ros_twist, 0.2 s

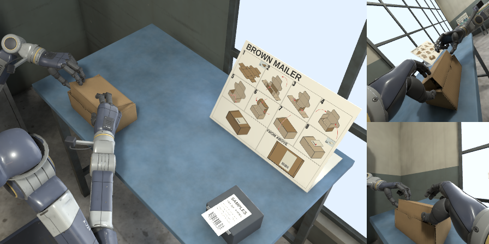R 387 5 931, 23 88 -42, 71 15 69, 44, tips 11 18 124, 24 77 126, 6 77 125, -10 40 66, -22 39 60. L 405 170 911, 28 -50 -82, -43 70 -57, 46, tips 15 -16 124, 24 -77 125, 6 -77 126, -10 -40 66, -21 -39 60. Base. Camera -9 -850 1864, 45 49 -75, 74 -67 0

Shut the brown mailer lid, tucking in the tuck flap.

right_twist: {linear: {x: -0.057, y: -0.136, z: 0.087}, angular: {x: -0.02, y: 0.33, z: -0.01}}
right_gripper: {position: 0.046}
right_thumb: {thumb_x: 0.021, thumb_y: -0.011, thumb_z: -0.002}
right_index: {index_x: 0.000, index_y: 0.000, index_z: 0.000}
right_middle: {middle_x: 0.000, middle_y: 0.000, middle_z: 0.000}
right_ring: {ring_x: 0.000, ring_y: 0.000, ring_z: 0.000}
right_little: {little_x: 0.000, little_y: 0.000, little_z: 0.000}
left_twist: {linear: {x: -0.023, y: -0.001, z: -0.033}, angular: {x: 0.02, y: 0.19, z: -0.02}}
left_gripper: {position: 0.044}
left_thumb: {thumb_x: 0.000, thumb_y: 0.000, thumb_z: 0.000}
left_index: {index_x: 0.000, index_y: 0.000, index_z: 0.000}
left_middle: {middle_x: 0.000, middle_y: 0.000, middle_z: 0.000}
left_ring: {ring_x: 0.000, ring_y: 0.000, ring_z: 0.000}
left_little: {little_x: 0.000, little_y: 0.000, little_z: 0.000}
cmd_vel: {linear: {x: 0.000, y: 0.000}, angular: {z: 0.00}}
